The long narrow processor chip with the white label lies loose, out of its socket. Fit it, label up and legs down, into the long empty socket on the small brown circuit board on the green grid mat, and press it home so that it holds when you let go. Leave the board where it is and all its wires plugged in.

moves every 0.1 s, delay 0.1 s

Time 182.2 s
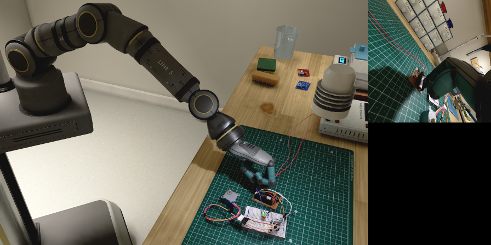C535 R539633372518592465581466452000t518537568i514540605m505537563e450566441

R499500500495501491500
R499498500494500490500e516520536
R499499499494500490500
R500497500494500490500
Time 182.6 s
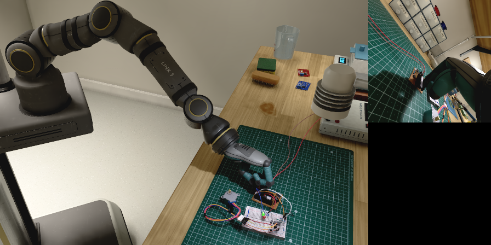C535 R539633372527588460577455454000t518537568i514540605m505537563e455571452

R501498500495500493500
R500501500
R500503500
R500504500
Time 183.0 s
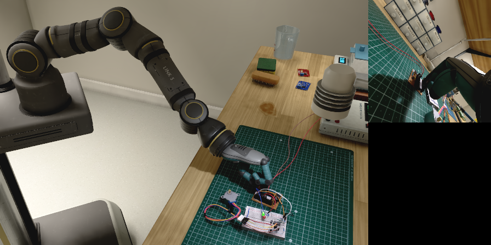C535 R540633372532584456574449456000t518537568i514540605m505537563e457577457

R500504500
hold
hold
hold
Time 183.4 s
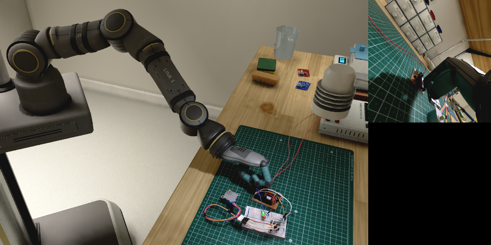C535 R540634372532584456574449456000t518537568i514540605m505537563e458577457

hold
hold
hold
R499500500
hold
hold
hold
hold
hold
hold
R500500500
hold
hold
hold
hold
hold
hold
hold
R500500501
hold
hold
R500500500
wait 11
R500500500
hold
hold
hold
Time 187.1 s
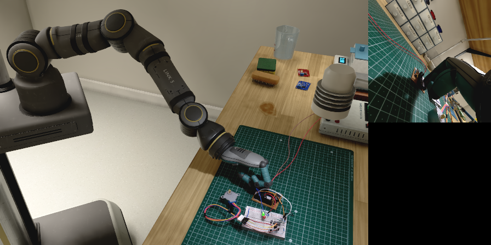C535 R540635372532584456574449456000t518537568i514540605m505537563e458578457

hold
hold
hold
R501500500
hold
R502500501
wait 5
